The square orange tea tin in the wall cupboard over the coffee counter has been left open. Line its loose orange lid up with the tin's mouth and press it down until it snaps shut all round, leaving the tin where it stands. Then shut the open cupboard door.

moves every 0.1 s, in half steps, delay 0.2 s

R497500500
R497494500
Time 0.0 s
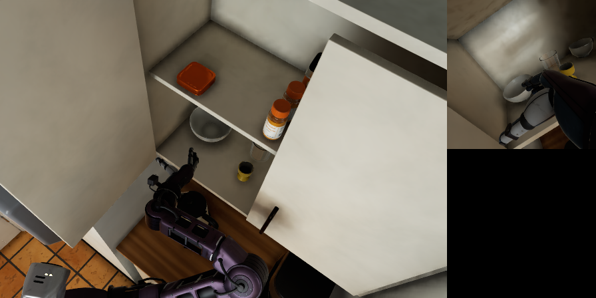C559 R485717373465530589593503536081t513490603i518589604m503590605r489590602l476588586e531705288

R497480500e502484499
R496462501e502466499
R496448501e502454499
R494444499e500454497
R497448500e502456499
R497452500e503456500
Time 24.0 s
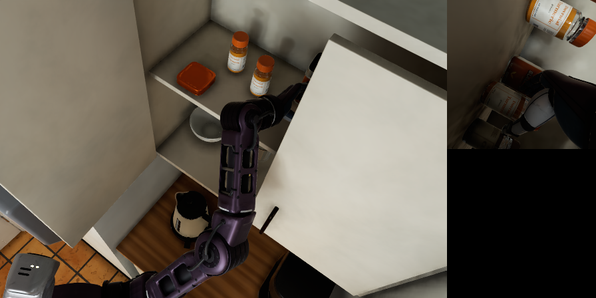C559 R564646364594531488512500599068t513499605i518580606m503579605r490580602l477581589e514671295

R497500500
Rt500510500i500489500m500488500r500488500l500491502
Rl500489502
Rt500509499i500490499m500488500r500488500l500489501
Rt500508499i500489499m500488500r500488500l500488500
Rt500509500i500490500m500495500r500495500l500494500
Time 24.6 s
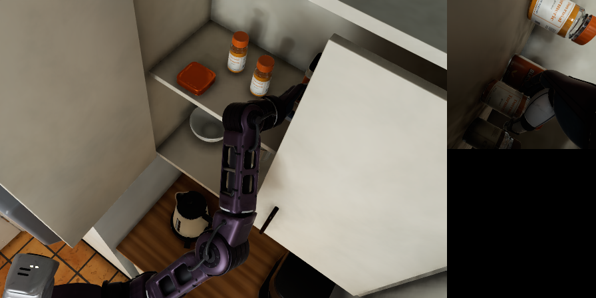C559 R564646364594531488512500599049t513508605i518570606m503569605r490570602l477571592e514671295

Rt500502500i500495500m500495500r500495500l500494500
Rt500502500i499500500m500498500r500496500l500496500
Rt500509499i500496499m500496499
Rt501517497i500493498m500496498
Rt501519496i500492498m500495498r500499500
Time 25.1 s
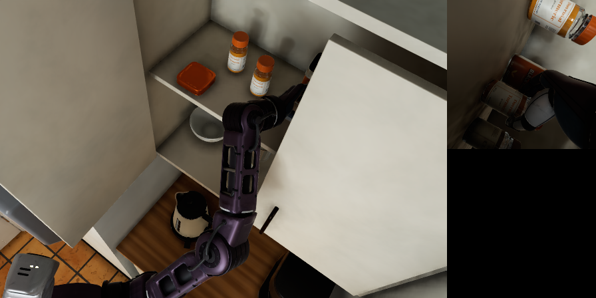C559 R564646364594531488512500599039t513511605i517563605m503562606r490559602l477560592e514671295

Rt501520496i500491498m500493498r500497500
R496496501i500490499
R496492501
R496490501r500497499l500498500
R494490499
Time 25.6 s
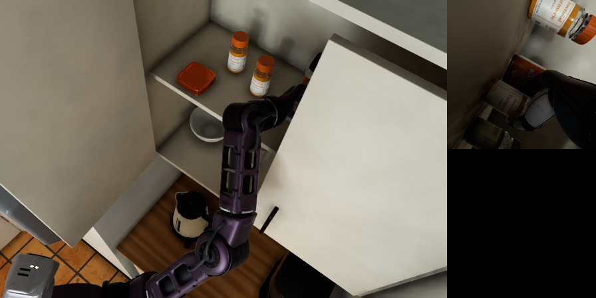C559 R564646364594531488512500599036t514513604i518562605m503561605r490557602l477560592e513671295

hold
hold
hold
Rt498519497m501494499r500499500
R499498496500502500500
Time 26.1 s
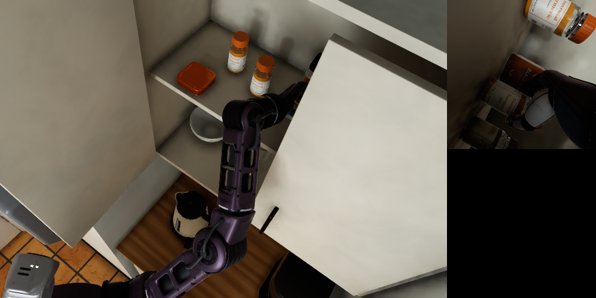C559 R564645364594531488512500599036t514513604i518562605m503561605r489556602l477559592e513671296

R509500481500512500500
R519500469500520500500
R523504463500524500500
R517506470500520500500
R509506481
